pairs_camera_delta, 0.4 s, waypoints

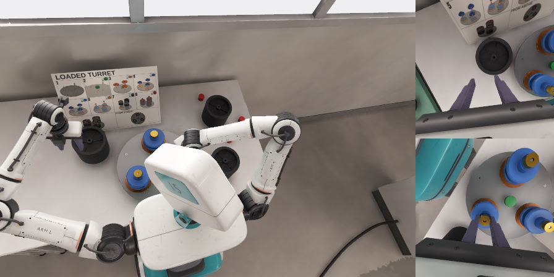R -103 112 1103, -21 42 89, -67 -72 18, 30. L -518 30 985, -21 41 89, 97 1 22, 57. Base. Camera 1196, 20 -41 -89

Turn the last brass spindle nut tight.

R: position x=-1 y=-1 z=+1 rotation rx=-0.8 ry=+2.6 rz=+4.5 grip=+12 | L: position x=+0 y=+0 z=+0 | base forward=+0 left=+0 turn_left=+0.0
